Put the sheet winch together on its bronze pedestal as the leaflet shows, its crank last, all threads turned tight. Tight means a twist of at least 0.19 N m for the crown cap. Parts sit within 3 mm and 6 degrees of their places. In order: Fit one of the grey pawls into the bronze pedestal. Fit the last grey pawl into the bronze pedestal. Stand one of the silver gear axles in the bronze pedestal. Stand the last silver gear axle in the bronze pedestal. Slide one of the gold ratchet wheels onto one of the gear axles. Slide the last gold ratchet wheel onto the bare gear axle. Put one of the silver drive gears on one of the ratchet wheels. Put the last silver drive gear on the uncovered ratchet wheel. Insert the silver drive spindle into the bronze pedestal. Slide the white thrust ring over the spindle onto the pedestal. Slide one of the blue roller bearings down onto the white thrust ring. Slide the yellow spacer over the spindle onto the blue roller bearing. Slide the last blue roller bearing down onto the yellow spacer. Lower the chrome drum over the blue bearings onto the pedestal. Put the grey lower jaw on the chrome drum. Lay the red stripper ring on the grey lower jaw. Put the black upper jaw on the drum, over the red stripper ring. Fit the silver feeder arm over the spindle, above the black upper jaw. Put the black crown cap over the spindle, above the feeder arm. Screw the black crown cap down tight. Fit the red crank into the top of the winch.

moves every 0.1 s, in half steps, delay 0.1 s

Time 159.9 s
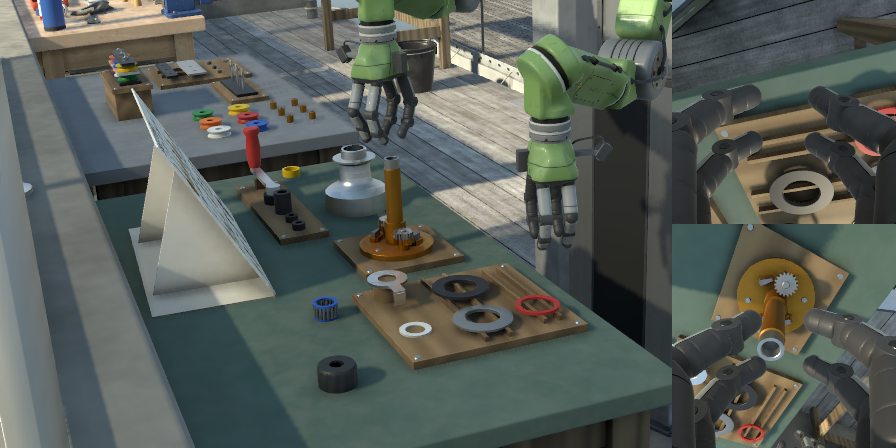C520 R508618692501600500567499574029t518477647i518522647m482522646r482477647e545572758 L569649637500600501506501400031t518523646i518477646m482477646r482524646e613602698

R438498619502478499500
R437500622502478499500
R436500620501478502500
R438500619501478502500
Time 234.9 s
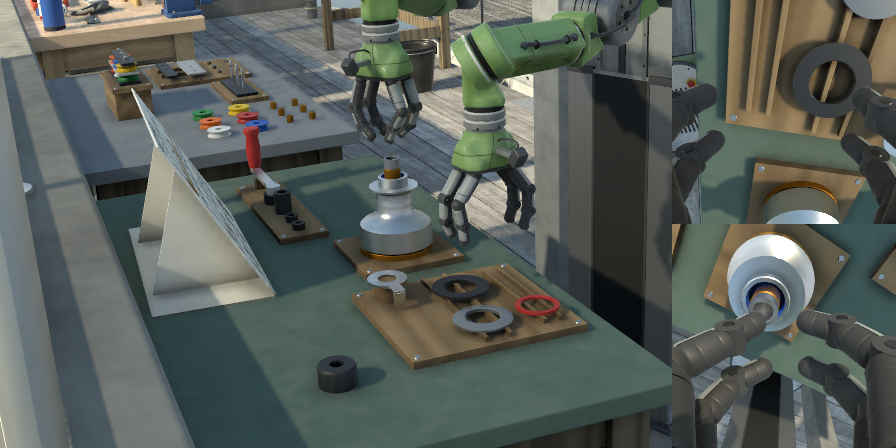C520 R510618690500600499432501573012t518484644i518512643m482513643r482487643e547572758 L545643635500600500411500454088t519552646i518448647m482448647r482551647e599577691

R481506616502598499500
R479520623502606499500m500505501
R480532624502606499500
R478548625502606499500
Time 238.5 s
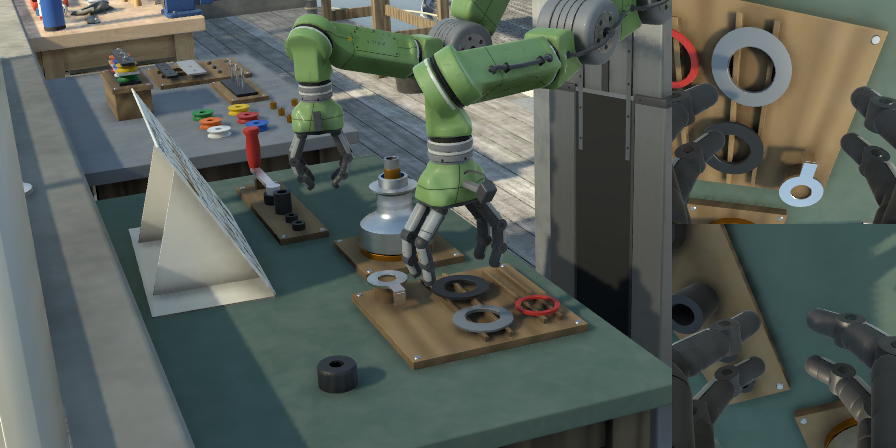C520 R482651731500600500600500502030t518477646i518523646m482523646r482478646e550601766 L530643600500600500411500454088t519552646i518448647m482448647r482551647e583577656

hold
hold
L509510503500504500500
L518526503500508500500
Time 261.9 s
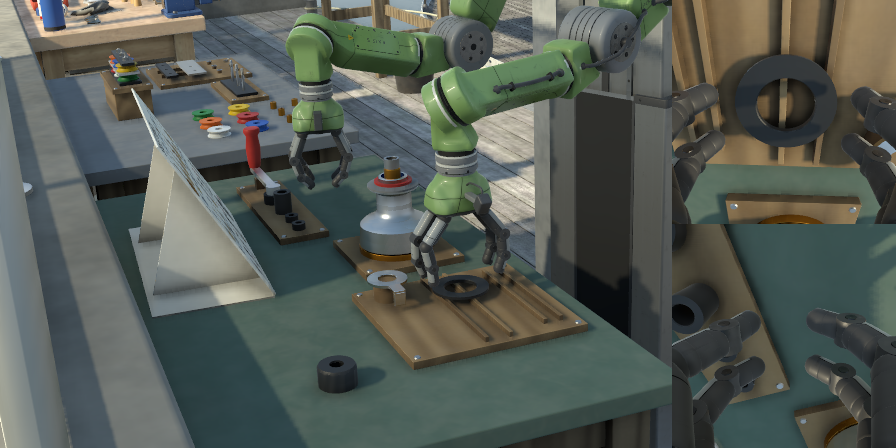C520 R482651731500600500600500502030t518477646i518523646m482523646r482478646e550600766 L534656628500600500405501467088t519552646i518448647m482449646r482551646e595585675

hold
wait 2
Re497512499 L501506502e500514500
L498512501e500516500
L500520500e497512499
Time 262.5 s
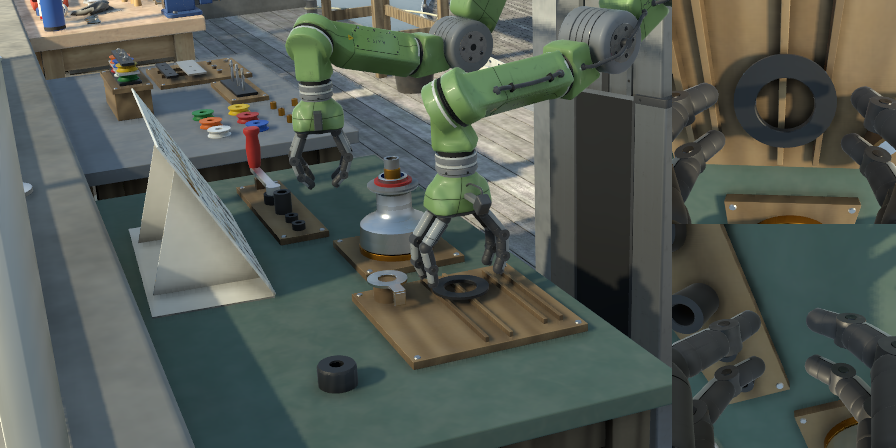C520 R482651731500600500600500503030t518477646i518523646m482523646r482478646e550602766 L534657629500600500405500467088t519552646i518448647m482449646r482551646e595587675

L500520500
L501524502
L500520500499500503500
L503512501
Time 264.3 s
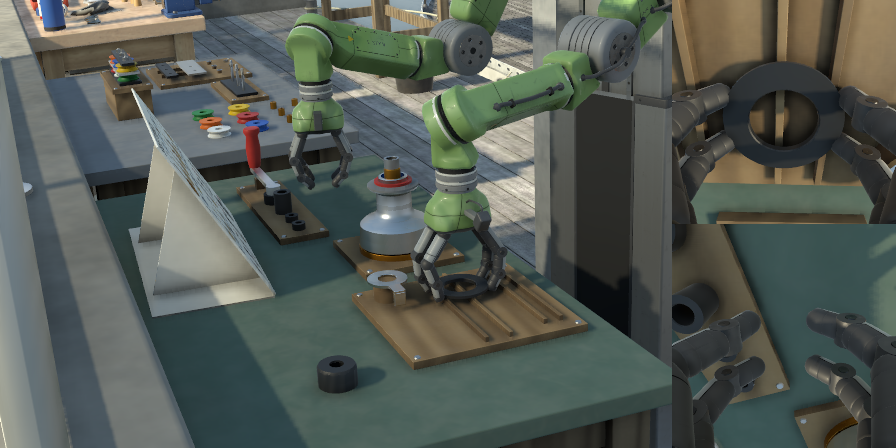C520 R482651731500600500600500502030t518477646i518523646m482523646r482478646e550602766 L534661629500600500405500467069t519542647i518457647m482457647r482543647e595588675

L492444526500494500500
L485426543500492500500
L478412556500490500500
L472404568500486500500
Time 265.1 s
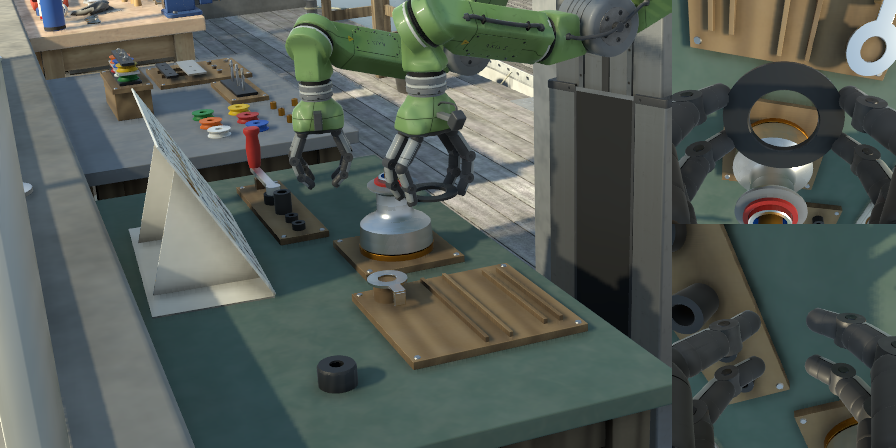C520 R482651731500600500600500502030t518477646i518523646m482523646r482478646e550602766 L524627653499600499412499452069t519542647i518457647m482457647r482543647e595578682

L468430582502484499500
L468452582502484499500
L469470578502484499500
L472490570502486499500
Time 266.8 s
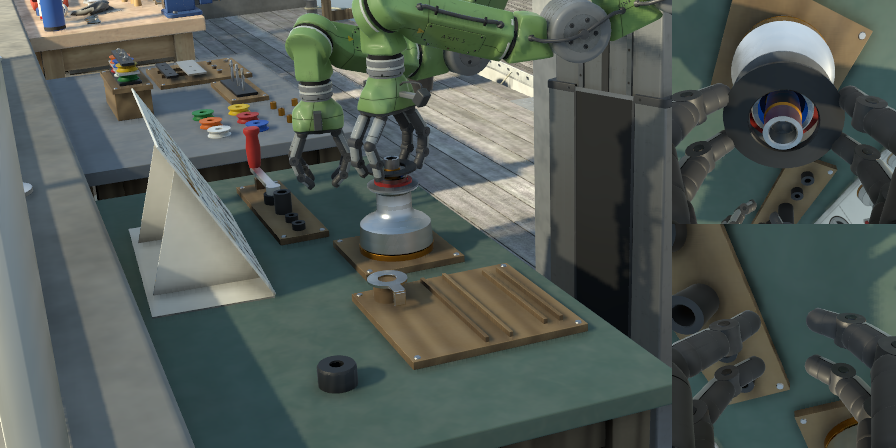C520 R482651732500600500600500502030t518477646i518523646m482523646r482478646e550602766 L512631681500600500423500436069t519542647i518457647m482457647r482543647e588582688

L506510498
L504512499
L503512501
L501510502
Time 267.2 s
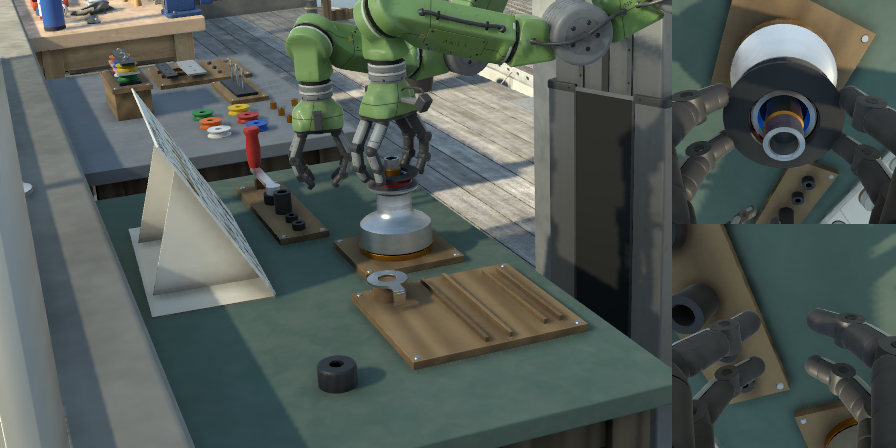C520 R482651732500600500600500502030t518477646i518523646m482523646r482478646e550602766 L513634680500600500423500436069t519542647i518457647m482457647r482543647e589584688

hold
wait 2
Lt500495499i500509499m500509499r500490499
Lt500501500i500500501m500500501r500500501
Li500499500m500499500r500501500
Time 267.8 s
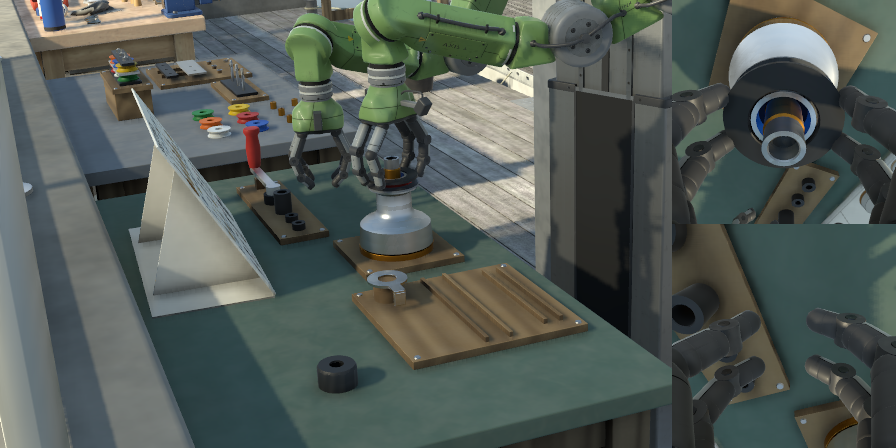C520 R482651731500600500600500502030t518477646i518523646m482523646r482478646e550602766 L512634680500600500423500436070t519543646i518457647m482457647r482543647e588584688

Lt500501500i500499500m500499500r500501500
Lt500502500i500498500m500498500r500502500
Lt500503500i500497500m500498500r500502500
Lt500506500i500494500m500494500r500506500
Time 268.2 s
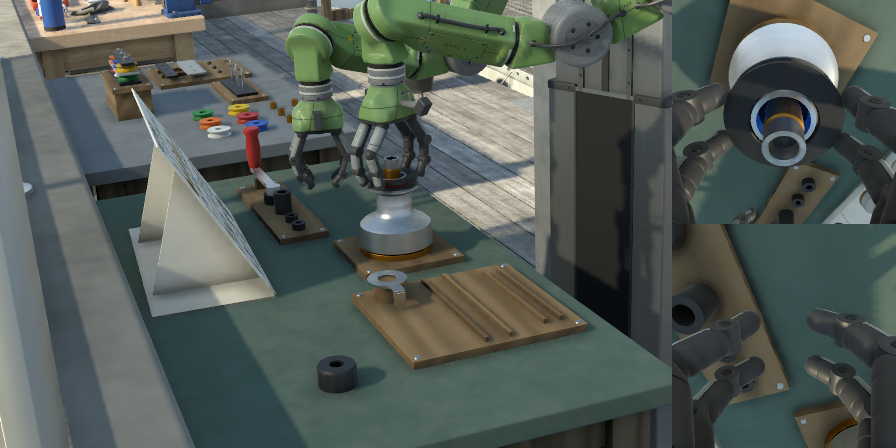C520 R482651732500600500600500502030t518477646i518523646m482523646r482478646e550602766 L512634680500600500423500436076t519546647i518454647m482454647r482546647e588584688

Lm500495500r500505500
hold
hold
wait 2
L504492499t499492500i500504500m500504500r500495500
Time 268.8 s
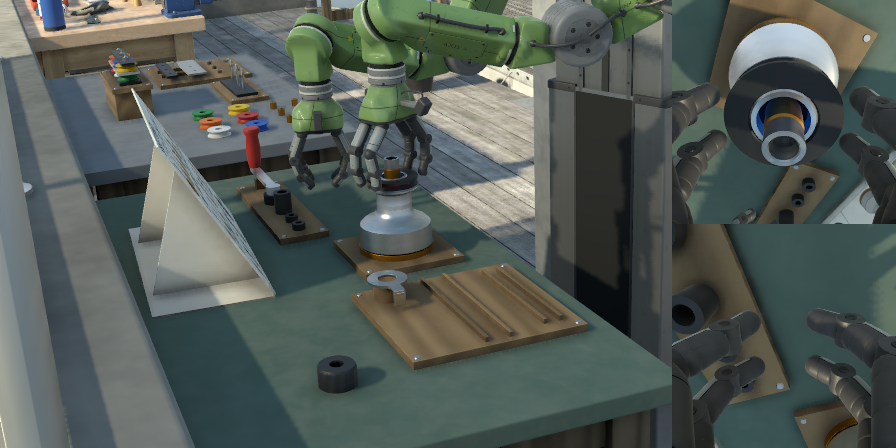C520 R482651732500600500600500502030t518477646i518523646m482523646r482478646e550602766 L512634680500600500423500436085t519551647i518449647m482450647r482550647e588584688

L505480496i500510500m500510500r500490500
L512466486500502500500t500495500i500511500m500511500r500489500
L518456471500504500500t500494500i500504500m500504500r500496500
L525460448500506500500i500504500m500504500r500496500
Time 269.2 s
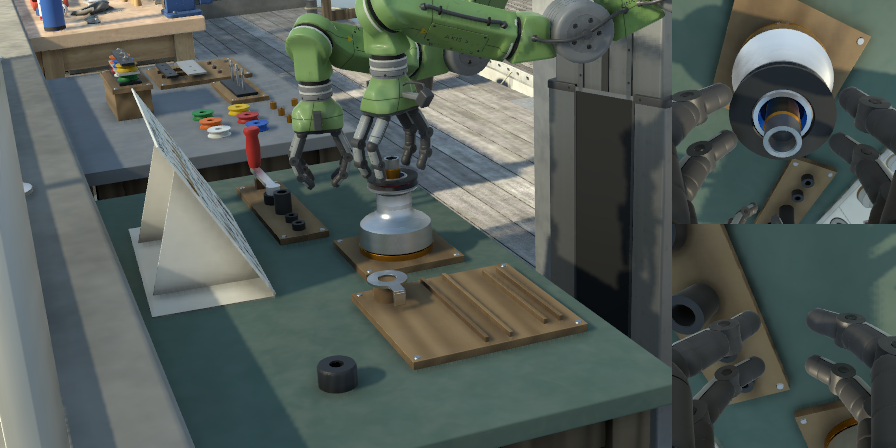C520 R482651732500600500600500502030t518477646i518523646m482523646r482478646e550602766 L514628677499600500422500437068t518543647i518459647m482459647r482541647e590581687

L531474429500506500500t500499500i500508499m500508499r500492499
L531494414500508500500t500499500i500502500m500502500r500498500
L525512403499510498500t500495499i500505499m500505499r500495499
L509536400497510499500t500498500i500498500m500498500r500502500
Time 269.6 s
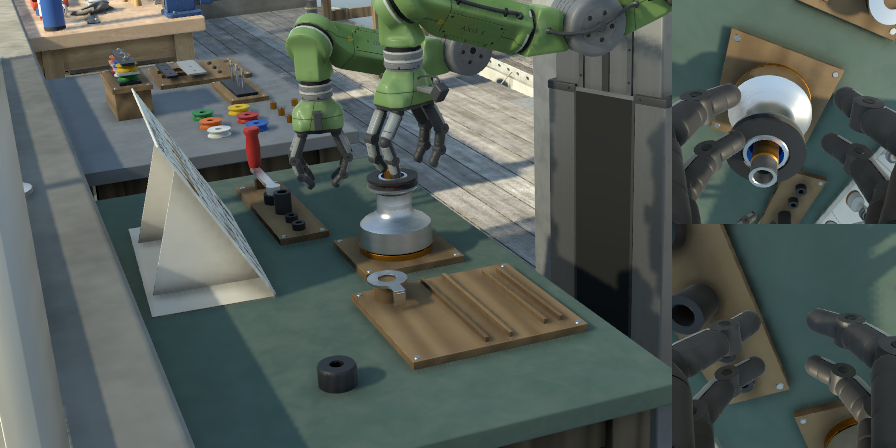C520 R482651732500600500600500502030t518477646i518523646m482523646r482478646e550602766 L519626660500600501419500442059t518538646i518463647m482463647r482536646e592579683

L492554399498510501500
L473574404498510501500
L460582410498510501500
L458578423498510501500
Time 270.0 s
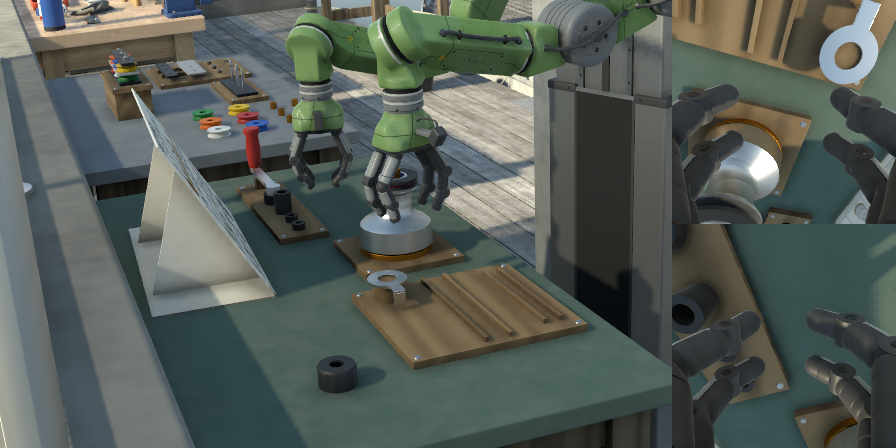C520 R482651731500600500600500502030t518477646i518523646m482523646r482478646e550602766 L514641640501600501415501448060t518538647i518462647m482462647r482538646e583582674

L461564439
L470544459497504503500
L482526476
L492512490
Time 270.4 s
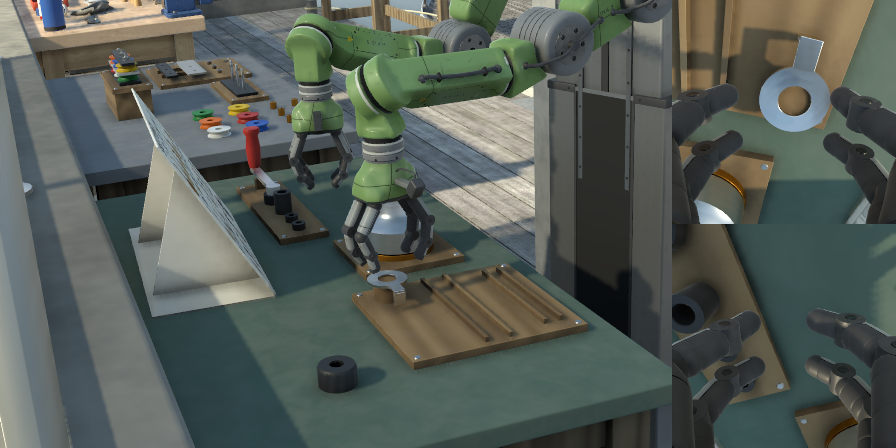C520 R482651731500600500600500502030t518477646i518523646m482523646r482478646e550602766 L508651630501600500413501451061t518538647i518462647m482462647r482538646e575582668

L497502499
hold
hold
hold
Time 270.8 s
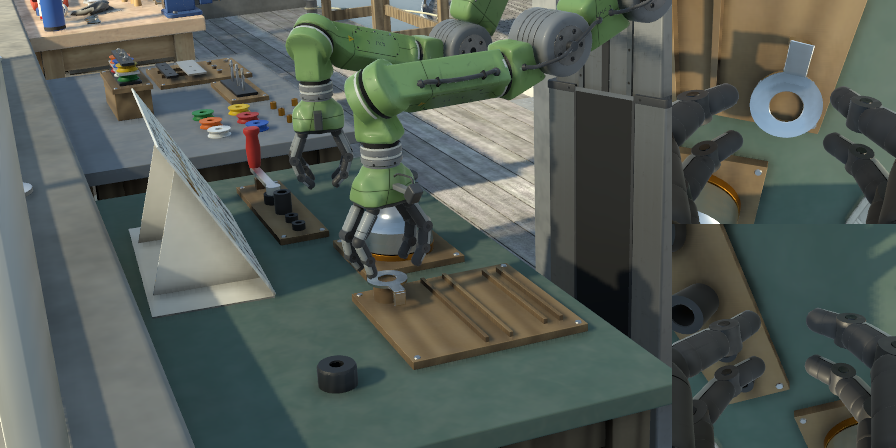C520 R482651731500600500600500502030t518477646i518523646m482523646r482478646e550602766 L507652630500600500413500451061t518538647i518462647m482462647r482538646e575583668

hold
L500504500
L498512501
L499518503
L501522502
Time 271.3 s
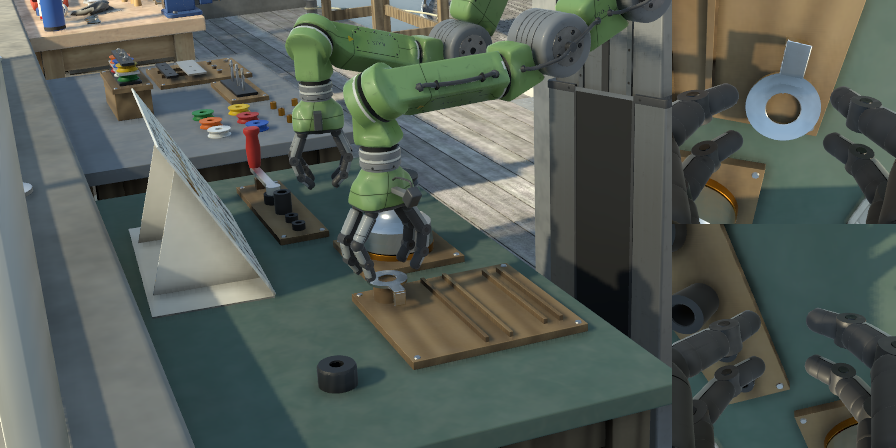C520 R482651731500600500600500502030t518477646i518523646m482523646r482478646e550602766 L507654630500600500413500451061t518538647i518462647m482462647r482538646e574583667

L503522501
L503520501
L502510499500500500500
L503504501
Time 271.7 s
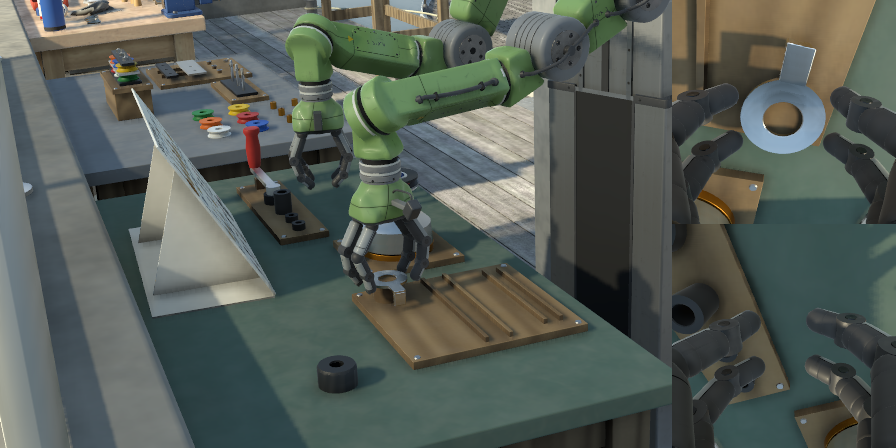C520 R482651731500600500600500502030t518477646i518523646m482523646r482478646e550602766 L507658630500600500413500451061t518538647i518462647m482462647r482538646e574584667

hold
Lt500497500i500503500m500503500r500497500
Lt500492500i500508500m500508500r500492500
Lt500499500i500502500m500502500r500498500
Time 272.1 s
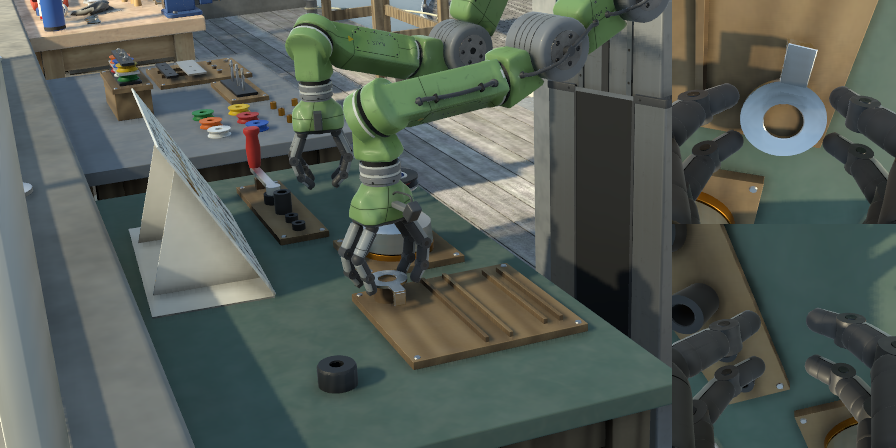C520 R482651731500600500600500502030t518477646i518523646m482523646r482478646e550602766 L507658630500600500413500451055t518535647i518464647m482465647r482535646e574584667

Lt500494499i500509499m500509499r500491499
Lt500496500i500504500m500504500r500496500
Li500505500m500505500r500495500
Lt500499500r500498500
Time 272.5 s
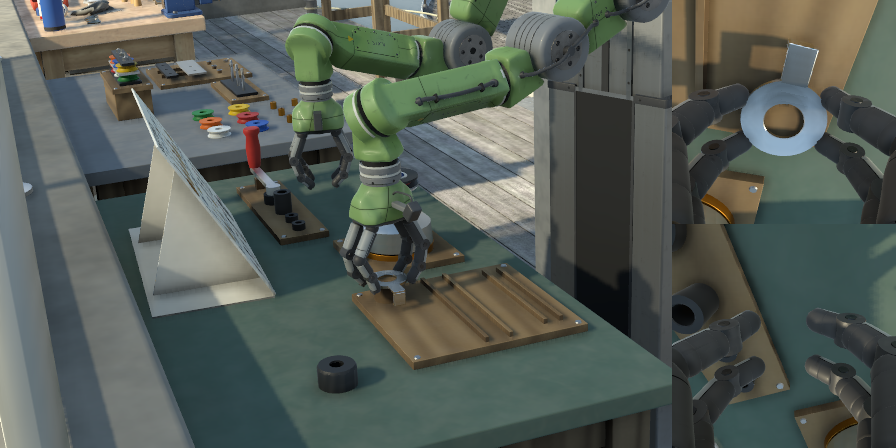C520 R482651731500600500600500502030t518477646i518523646m482523646r482478646e550602766 L507658630500600500413500451046t518531647i518469647m482469647r482531647e574584667

Lt500494499i500510498m500510498r500490498
Lt500489497i500517495m500517495r500483495
Lt500487497i500519495m500519495r500481495
Lm500517495
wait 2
L503488501
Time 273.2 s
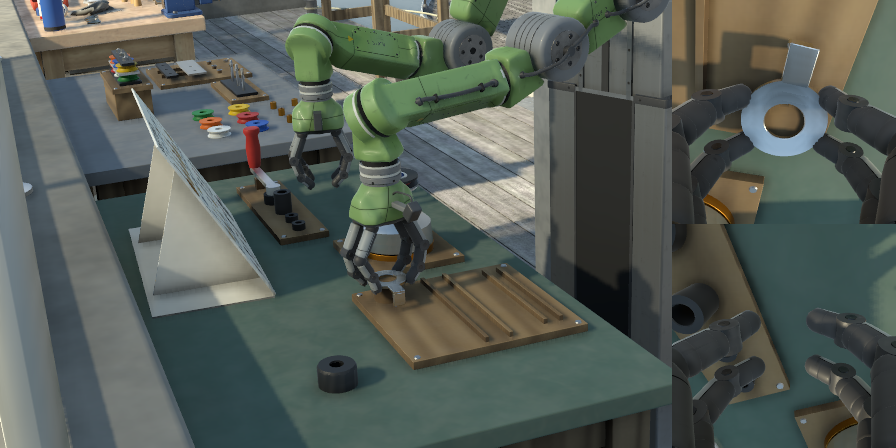C520 R482651731500600500600500502030t518477646i518523646m482523646r482478646e550602766 L507658630500600500413500451042t519529646i518471646m482472646r482529646e574584667

L501476502e500488500
Re497498499 L501456510500492500500e502482506
L503436522500482500500
L507414540500464500500
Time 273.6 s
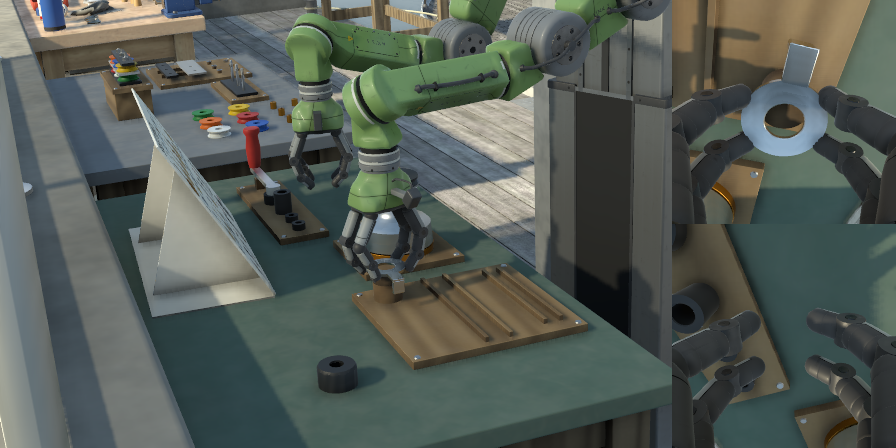C520 R482651731500600500600500502030t518477646i518523646m482523646r482478646e550602766 L507650632500600500416500446042t519529646i518471646m482472646r482529646e575582669

L508398556500450500500
L508392577500434500500
L510394589501424497500
L510402594501418497500
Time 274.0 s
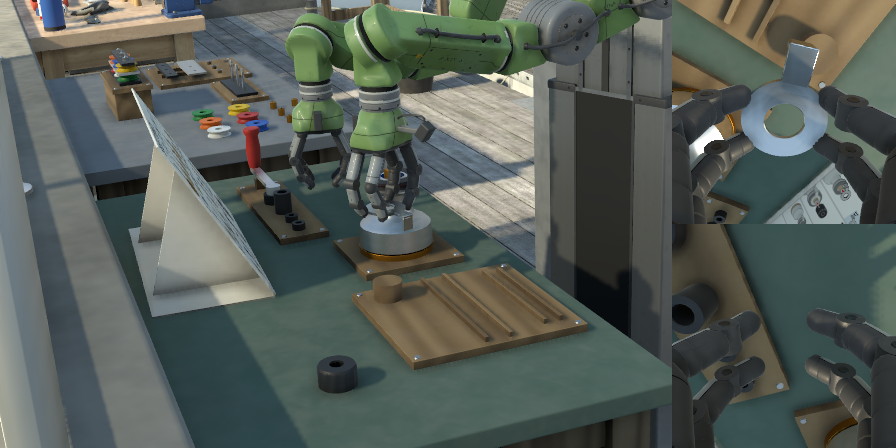C520 R482651732500600500600500502030t518477646i518523646m482523646r482478646e550602766 L509629646499600499447499415042t519529646i518471646m482472646r482529646e580579676

L510414594502416499500
L510438596502416499500
Re497502499 L510460596502416499500e512484532
Re497504499 L510486587502422499500e514486529
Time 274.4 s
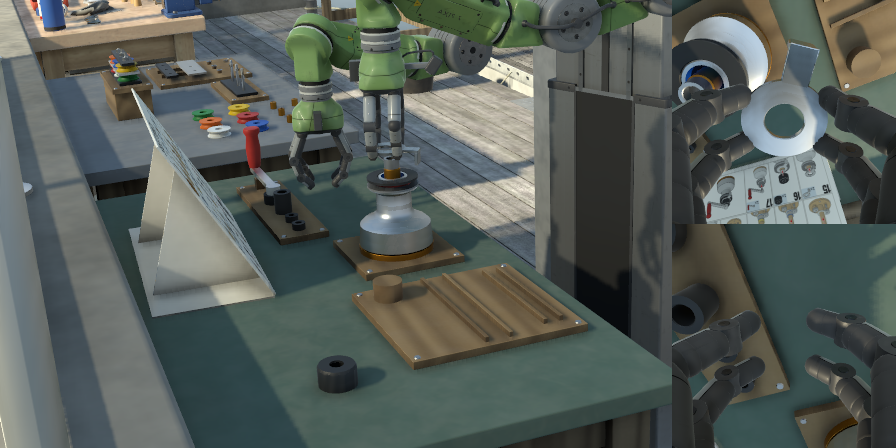C520 R482651732500600500600500502030t518477646i518523646m482523646r482478646e550602766 L510616666499600499504499400042t519529646i518471646m482472646r482529646e583576683

L509506579502430499500e515500527
L508528565502444499500e513516519
Re500496500 L507540546502460499500e509528514
L506538525502478499500e506526506
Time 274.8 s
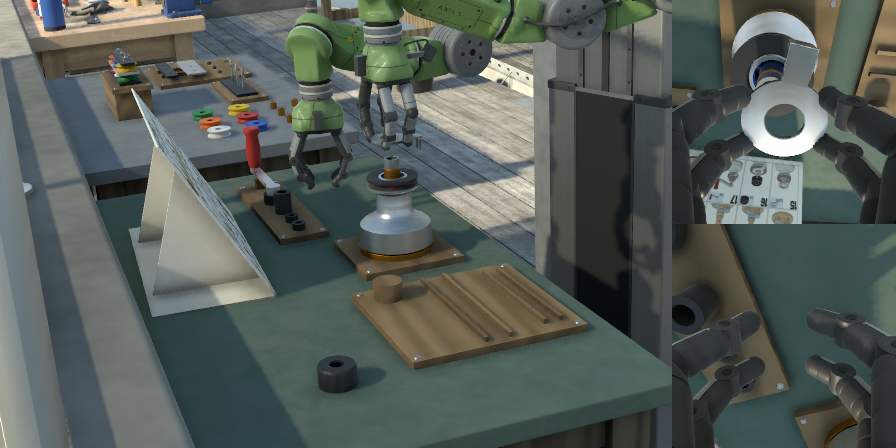C520 R482651732500600500600500502030t518477646i518523646m482523646r482478646e550603766 L512620679500600499544499410042t519529646i518471646m482472646r482529646e586579687

L503526510502490499500e503516503
L503514503
hold
hold
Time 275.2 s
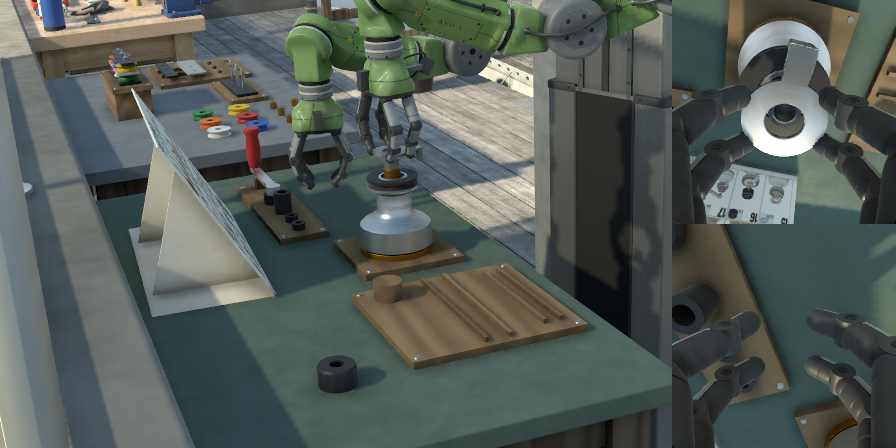C520 R482651731500600500600500502030t518477646i518523646m482523646r482478646e550602766 L512624681500600500548500412042t519529646i518471646m482472646r482529646e586581688

hold
L504504499
L504508499500498500500
L504512499
L503514501
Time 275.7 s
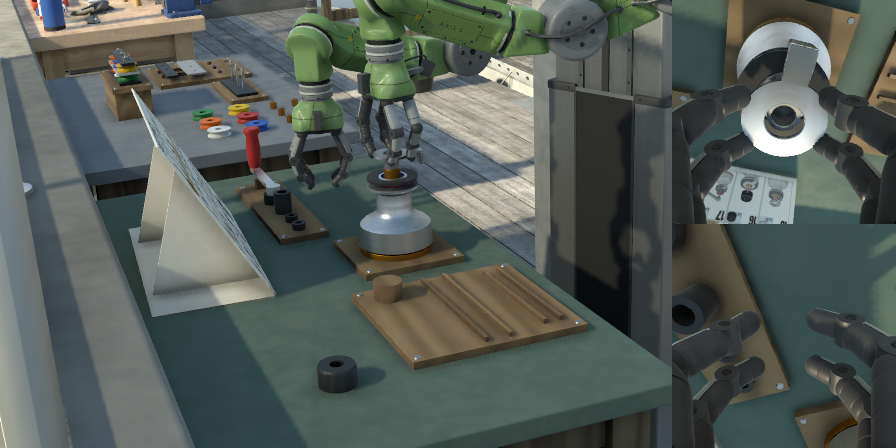C520 R482651732500600500600500502030t518477646i518523646m482523646r482478646e550602766 L512626680500600500549500413042t519529646i518471646m482472646r482529646e587582688

L503520501
L503524501
L502522499
L502518499
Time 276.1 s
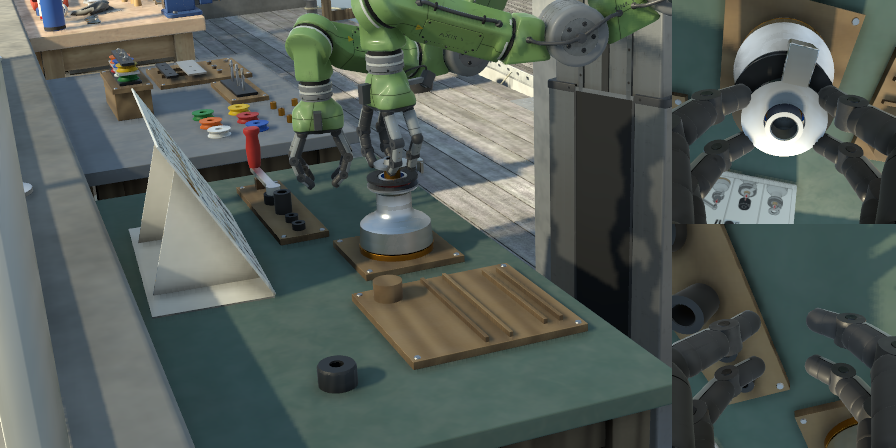C520 R482651732500600500600500502030t518477646i518523646m482523646r482478646e550602766 L512631681501600500549500413042t519529646i518471646m482472646r482529646e587584688

L504510499
hold
L503498501
hold
Lt500491498i501513497m501512497r501486497
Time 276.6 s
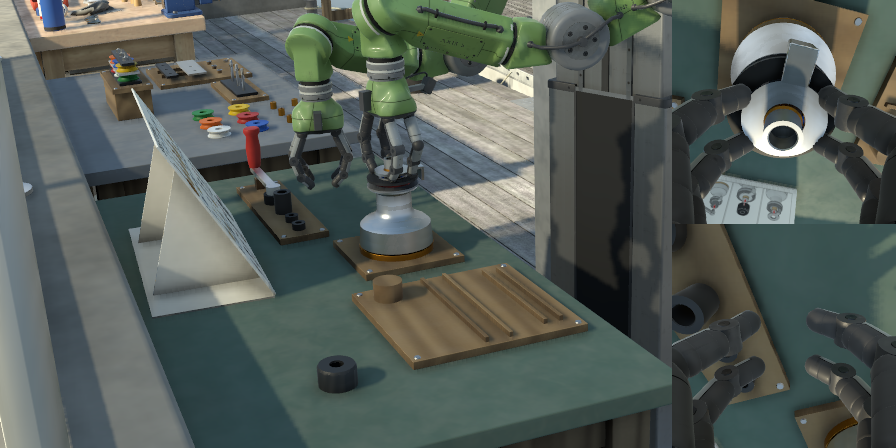C520 R482651732500600500600500502030t518477646i518523646m482523646r482478646e550602766 L512632680500600500549500413043t519529646i518471646m482471646r482529646e587585688

Lt500497499i500505499m500504499r500495499
Lt500501500i500499500m500499500r500501500
Lt500501500i500499500m500499500r500501500
Lt500502500i500499500m500499500r500502500
Lt500502500i500498500m500498500r500502500
Lt500505500i500495500m500495500r500505500
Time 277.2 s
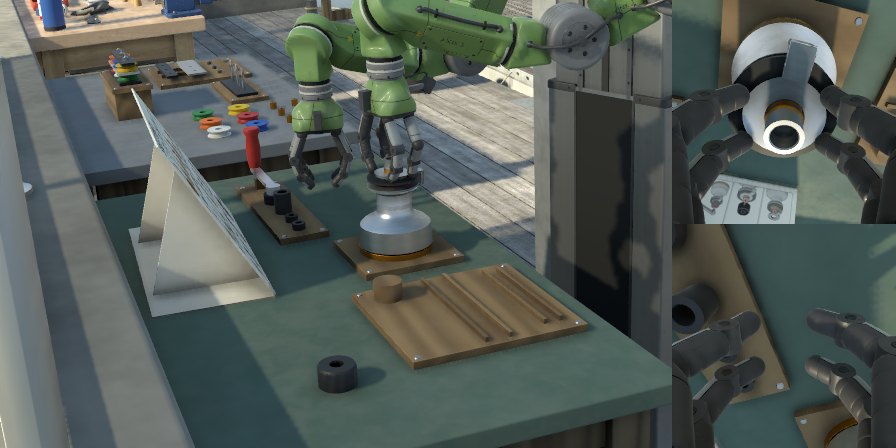C520 R482651732500600500600500502030t518477646i518523646m482523646r482478646e550602766 L512632680500600500549500413047t519532646i518469646m482470646r482531646e587585688

Li500495500m500495500
hold
Lm500498500
hold
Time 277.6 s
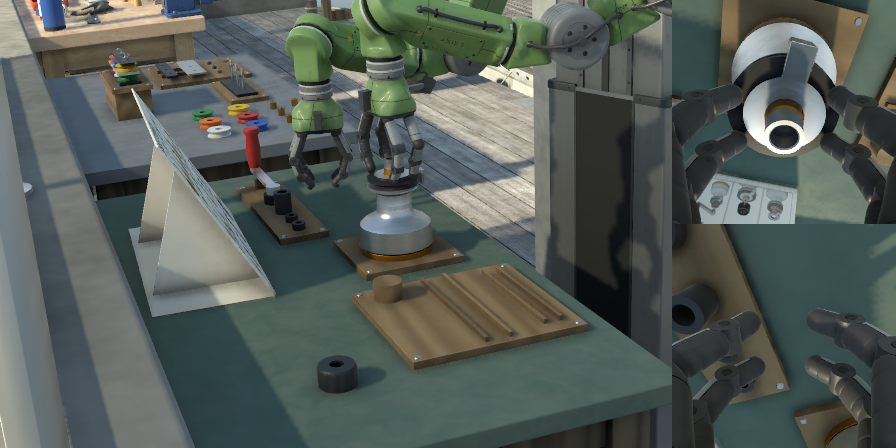C520 R482651732500600500600500502030t518477646i518523646m482523646r482478646e550602766 L512632680500600500549500413056t519536646i518464646m482464646r482536646e587585688

hold
L503490501
L503478501t499497500i500503500m500502500r500497500
L504458499i500504500m500504500r500496500
L504442494t500493499i500511499m500510499r500490499
L503438484t500499500i500502500m500502500r500498500
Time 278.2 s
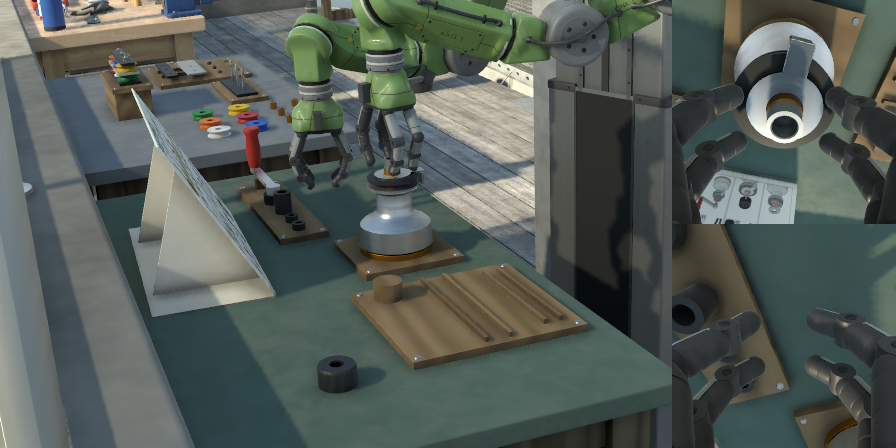C520 R482651732500600500600500502030t518477646i518523646m482523646r482478646e550602766 L512626680500600500549500413051t518533646i518467646m482467646r482533646e587581688

L505446471i500498500m500498500r500502500
L507464451m500496501r500504501
L510484434
L510510421
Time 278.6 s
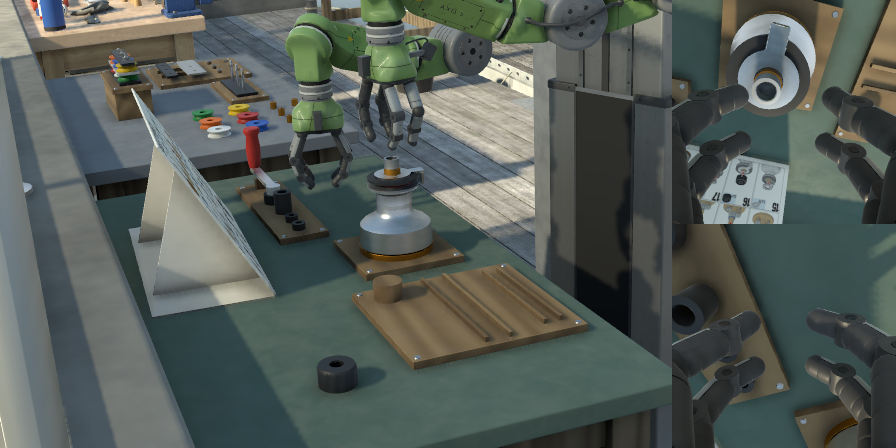C520 R482651732500600500600500502030t518477646i518523646m482523646r482478646e550602766 L513617673500600500549500413049t518533646i518468646m482467646r482533646e586576685

L511530412
L513556410
L513574410
L511590412e501532472
